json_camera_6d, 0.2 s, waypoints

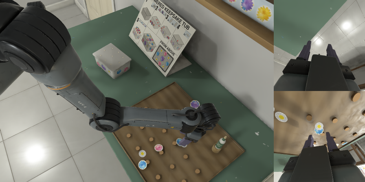R 202 202 917, -24 56 79, -22 76 -61, 45. L -460 -254 1146, 2 59 81, -43 74 -52, 56. Base. Camera 923, -1 -59 -81
{"right": {"position": [0.202, 0.202, 0.917], "rotation": [0.944, 0.323, 0.060, -0.222, 0.762, -0.609], "gripper": 0.045}, "left": {"position": [-0.460, -0.254, 1.146], "rotation": [0.904, 0.339, -0.262, -0.428, 0.736, -0.525], "gripper": 0.056}, "base": [0.000, 0.000, 0.000]}

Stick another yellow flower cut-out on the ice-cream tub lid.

{"right": {"position": [0.201, 0.202, 0.917], "rotation": [0.945, 0.321, 0.064, -0.218, 0.762, -0.610], "gripper": 0.045}, "left": {"position": [-0.461, -0.254, 1.146], "rotation": [0.904, 0.339, -0.262, -0.428, 0.736, -0.525], "gripper": 0.056}, "base": [0.000, 0.000, 0.000]}
